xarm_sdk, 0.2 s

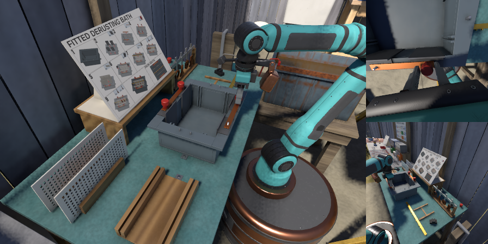R 271 189 154, 0 0 -100, 28 -96 0, 37. Base. Camera 84 910 639, 39 -65 -65, -86 -52 0
arm.set_servo_cartesian([270.8, 189.4, 154.1, -179.8, 0.1, 16.5])
arm.set_gripper_position(283)
base.move(0.0, 0.0, 0.0)

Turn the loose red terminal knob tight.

arm.set_servo_cartesian([270.6, 189.2, 154.3, -180.1, 0.1, 16.5])
arm.set_gripper_position(0)
